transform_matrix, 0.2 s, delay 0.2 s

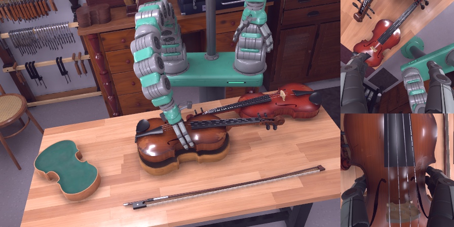R 703 -67 88, 7 37 -92, 95 26 17, 119, tips 0 -69 147, 12 68 147, -12 66 147. L 407 185 315, 0 0 -100, -50 -87 0, 126, tips 0 75 145, 12 -74 147, -12 -74 147. Camera 1527 83 969, -72 -17 -67, -14 98 -11
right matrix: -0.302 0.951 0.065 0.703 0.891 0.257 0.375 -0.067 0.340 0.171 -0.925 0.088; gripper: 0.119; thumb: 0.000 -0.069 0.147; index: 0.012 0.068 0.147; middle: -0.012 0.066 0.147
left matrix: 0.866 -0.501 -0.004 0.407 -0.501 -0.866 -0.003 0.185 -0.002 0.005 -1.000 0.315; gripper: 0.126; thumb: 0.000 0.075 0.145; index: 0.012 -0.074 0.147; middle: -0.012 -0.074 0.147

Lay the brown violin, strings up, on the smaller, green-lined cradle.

right matrix: -0.204 0.973 0.106 0.720 0.919 0.153 0.364 -0.118 0.338 0.171 -0.926 0.118; gripper: 0.104; thumb: 0.000 -0.041 0.150; index: 0.012 0.045 0.151; middle: -0.012 0.050 0.151
left matrix: 0.381 -0.924 0.001 0.416 -0.924 -0.381 0.003 0.203 -0.002 -0.002 -1.000 0.294
